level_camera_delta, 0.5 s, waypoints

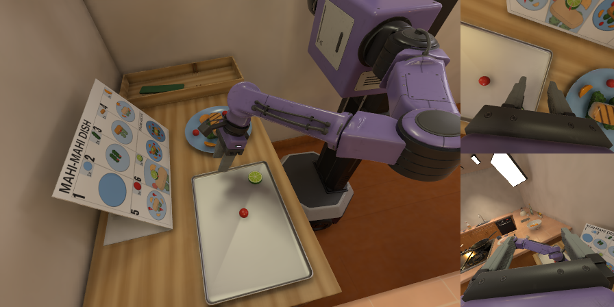R 74 39 633, -12 7 -99, -99 10 13, 94. L -62 498 390, -37 92 -13, -32 0 95, 44. Camera 593, -5 77 64, 100 7 0

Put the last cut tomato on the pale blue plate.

R500500500 L569524377501493498500
